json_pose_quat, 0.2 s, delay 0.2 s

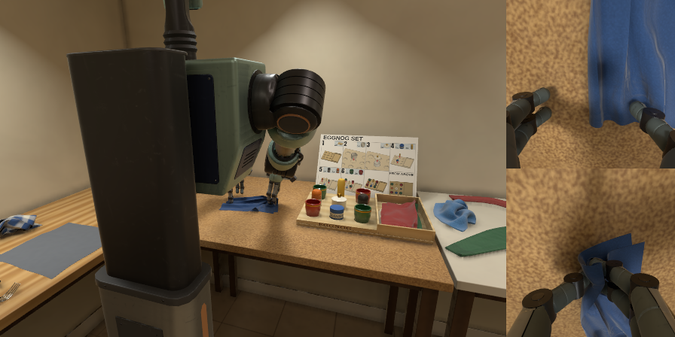R 622 -32 31, -3 16 -99, -100 6 4, 0, tips 0 -5 146, 12 7 148, -12 9 148. L 636 147 29, 5 0 -100, -100 -3 -5, 87, tips 0 52 146, 12 -52 147, -12 -52 147. Base. Camera -506 -352 510, 90 33 -28, 33 -94 -2
{"right": {"position": [0.622, -0.032, 0.031], "rotation": [0.043, -0.682, 0.726, 0.070], "gripper": 0.000, "thumb": [0.000, -0.005, 0.146], "index": [0.012, 0.007, 0.148], "middle": [-0.012, 0.009, 0.148]}, "left": {"position": [0.636, 0.147, 0.029], "rotation": [0.017, -0.717, 0.697, -0.020], "gripper": 0.087, "thumb": [0.000, 0.052, 0.146], "index": [0.012, -0.052, 0.147], "middle": [-0.012, -0.052, 0.147]}, "base": [0.000, 0.000, 0.000]}

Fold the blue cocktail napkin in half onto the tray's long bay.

{"right": {"position": [0.622, -0.033, 0.031], "thumb": [0.000, 0.005, 0.142], "index": [0.012, -0.001, 0.144], "middle": [-0.012, -0.002, 0.144]}, "left": {"position": [0.634, 0.147, 0.028], "gripper": 0.064, "thumb": [0.000, 0.044, 0.146], "index": [0.012, -0.036, 0.147], "middle": [-0.012, -0.033, 0.147]}}
